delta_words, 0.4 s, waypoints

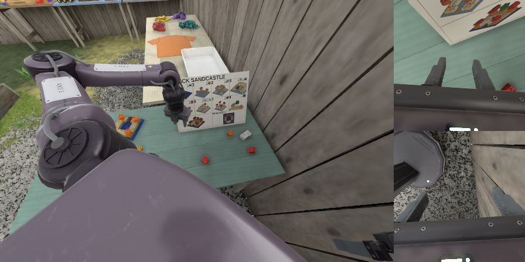R 373 374 -37, 0 100 0, 100 0 10, 110. L -88 543 421, 2 100 10, 96 1 -29, 45. Base. Head 39 55. Camera 659, 0 82 57, 100 0 0

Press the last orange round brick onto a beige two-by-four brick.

R near 1 L right 143 down 34 near 25 tipnear 5 ccw 1 tipleft 1 B500500500 E499500
